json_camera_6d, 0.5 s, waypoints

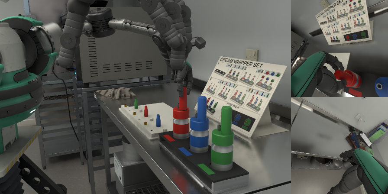R -26 -42 285, 3 97 24, 99 1 -14, 96, tips 15 -12 123, 21 106 124, 4 106 125, -13 107 122, -28 104 102. L 130 -18 945, 3 97 25, -50 23 -84, 24, tips 15 -25 125, 24 -63 126, 6 -66 126, -10 -40 66, -21 -39 60. Base. Camera 426, -3 -97 -25
{"right": {"position": [-0.026, -0.042, 0.285], "rotation": [0.134, -0.245, 0.960, 0.991, 0.009, -0.136], "gripper": 0.096, "thumb": [0.015, -0.012, 0.123], "index": [0.021, 0.106, 0.124], "middle": [0.004, 0.106, 0.125], "ring": [-0.013, 0.107, 0.122], "little": [-0.028, 0.104, 0.102]}, "left": {"position": [0.130, -0.018, 0.945], "rotation": [0.868, 0.097, -0.488, -0.496, 0.233, -0.836], "gripper": 0.024, "thumb": [0.015, -0.025, 0.125], "index": [0.024, -0.063, 0.126], "middle": [0.006, -0.066, 0.126], "ring": [-0.010, -0.040, 0.066], "little": [-0.021, -0.039, 0.060]}, "base": [0.000, 0.000, 0.000]}

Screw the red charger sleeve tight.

{"right": {"position": [-0.027, -0.043, 0.285], "rotation": [0.134, -0.245, 0.960, 0.991, 0.008, -0.137], "gripper": 0.096, "thumb": [0.015, -0.012, 0.123], "index": [0.021, 0.106, 0.124], "middle": [0.004, 0.106, 0.125], "ring": [-0.013, 0.107, 0.122], "little": [-0.028, 0.104, 0.102]}, "left": {"position": [0.129, -0.014, 0.948], "rotation": [0.011, 0.243, -0.970, -0.999, 0.037, -0.002], "gripper": 0.005, "thumb": [0.016, -0.045, 0.119], "index": [0.022, -0.055, 0.122], "middle": [0.006, -0.055, 0.122], "ring": [-0.010, -0.040, 0.061], "little": [-0.020, -0.040, 0.054]}, "base": [0.000, 0.000, 0.000]}
